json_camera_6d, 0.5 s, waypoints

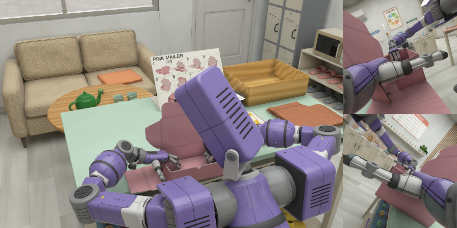R 162 220 1373, -42 85 32, -85 -25 -45, 15, tips 122 1 31, 20 31 97, 4 32 99, -9 34 97. L -4 244 1331, 47 79 39, -82 55 -13, 56, tips 120 -12 55, 21 -80 126, 1 -87 124, -14 -93 127. Base. Camera 1679, -1 -88 -48
{"right": {"position": [0.162, 0.220, 1.373], "rotation": [0.304, 0.465, -0.831, -0.854, -0.252, -0.454], "gripper": 0.015, "thumb": [0.122, 0.001, 0.031], "index": [0.020, 0.031, 0.097], "middle": [0.004, 0.032, 0.099], "ring": [-0.009, 0.034, 0.097]}, "left": {"position": [-0.004, 0.244, 1.331], "rotation": [0.317, 0.256, -0.913, -0.824, 0.552, -0.132], "gripper": 0.056, "thumb": [0.120, -0.012, 0.055], "index": [0.021, -0.080, 0.126], "middle": [0.001, -0.087, 0.124], "ring": [-0.014, -0.093, 0.127]}, "base": [0.000, 0.000, 0.000]}

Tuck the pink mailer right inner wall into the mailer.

{"right": {"position": [0.161, 0.214, 1.373], "rotation": [0.254, 0.359, -0.898, -0.956, -0.045, -0.288], "gripper": 0.013, "thumb": [0.122, 0.001, 0.031], "index": [0.019, 0.033, 0.096], "middle": [0.003, 0.028, 0.095], "ring": [-0.010, 0.034, 0.098]}, "left": {"position": [-0.007, 0.260, 1.340], "rotation": [0.327, 0.211, -0.921, -0.831, 0.528, -0.174], "gripper": 0.041, "thumb": [0.120, -0.012, 0.055], "index": [0.021, -0.081, 0.125], "middle": [0.000, -0.074, 0.123], "ring": [-0.014, -0.084, 0.128]}, "base": [0.000, 0.000, 0.000]}
